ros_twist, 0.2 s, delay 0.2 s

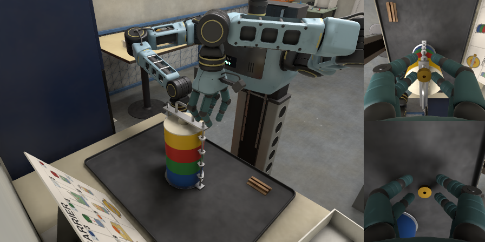R 363 -63 35, 0 0 -100, -100 8 0, 36, tips 18 -26 131, 19 26 131, -19 26 131, -19 -26 131. L 461 155 281, 0 0 -100, 100 0 0, 20, tips 18 18 131, 19 -18 131, -19 -19 131, -19 19 131. Base. Camera 891 513 629, -57 -61 -55, -73 69 0

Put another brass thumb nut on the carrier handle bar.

right_twist: {linear: {x: 0.002, y: -0.003, z: -0.034}, angular: {x: 0.00, y: 0.00, z: 0.00}}
right_gripper: {position: 0.036}
right_thumb: {thumb_x: 0.000, thumb_y: 0.000, thumb_z: 0.000}
right_index: {index_x: 0.000, index_y: 0.000, index_z: 0.000}
right_middle: {middle_x: 0.000, middle_y: 0.000, middle_z: 0.000}
right_ring: {ring_x: 0.000, ring_y: 0.000, ring_z: 0.000}
left_twist: {linear: {x: 0.001, y: -0.004, z: -0.023}, angular: {x: 0.00, y: 0.00, z: 0.00}}
left_gripper: {position: 0.020}
left_thumb: {thumb_x: 0.000, thumb_y: 0.000, thumb_z: 0.000}
left_index: {index_x: 0.000, index_y: 0.000, index_z: 0.000}
left_middle: {middle_x: 0.000, middle_y: 0.006, middle_z: 0.003}
left_ring: {ring_x: 0.000, ring_y: 0.000, ring_z: 0.000}
cmd_vel: {linear: {x: 0.000, y: 0.000}, angular: {z: 0.00}}
